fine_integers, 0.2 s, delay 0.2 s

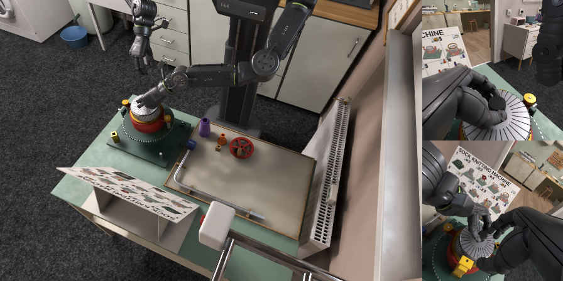R 431 -250 327, 2 19 -98, 100 -2 2, 40, tips 13 13 105, 20 66 106, 5 66 106, -8 34 55, -18 33 50. L 509 -245 228, -18 -62 -77, -96 27 1, 22, tips 14 -22 105, 20 -56 105, 5 -56 105, -9 -36 47, -18 -35 43. Base. Camera 1046 237 981, -52 -18 -83, -38 92 4
43076,-24981,32659,-21470,-21171,-2289,4024,1255,1297,10451,1976,6596,10557,537,6566,10566,-844,3384,5510,-1807,3281,4984,50882,-24508,22774,15278,-20123,5500,2159,1448,-2173,10457,1960,-5604,10532,481,-5581,10539,-862,-3593,4738,-1805,-3473,4315,0,0,0

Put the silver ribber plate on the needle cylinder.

43065,-24957,32670,-21476,-21177,-2282,4070,1261,1304,10452,1934,6624,10554,534,6570,10563,-846,3387,5491,-1749,3285,4920,50878,-24419,22808,15280,-20125,5500,3043,1446,-1570,10482,1960,-6129,10543,508,-6139,10565,-867,-3605,4780,-1773,-3473,4322,1,-1,1
